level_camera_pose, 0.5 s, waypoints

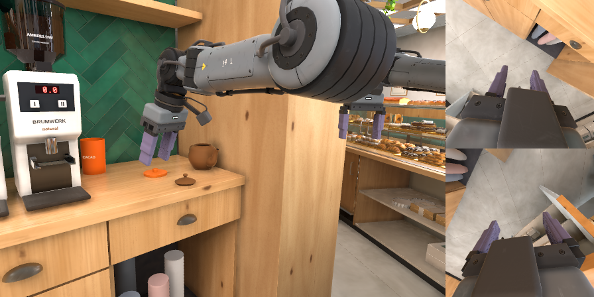R 411 104 825, 0 100 0, 100 0 6, 94. L -154 138 630, -30 94 17, 50 0 87, 50. Base. Camera 346, 0 18 98, 100 -2 0
R603526456500600500600500506094 L462534407470594517550500587050 B500500500

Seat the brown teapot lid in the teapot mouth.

R603526457500600500600500506094 L462534408470594517550500587050 B636548393
